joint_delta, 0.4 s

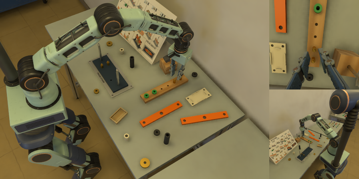R joints 1 56 0 65 0 59 -32, 662 -8 88, -1 0 -100, -52 86 0, 28. Torso joints 376. Base. Camera 181 -766 1168, 19 55 -81, 94 -34 -1

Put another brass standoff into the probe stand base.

R499523500504499472502500
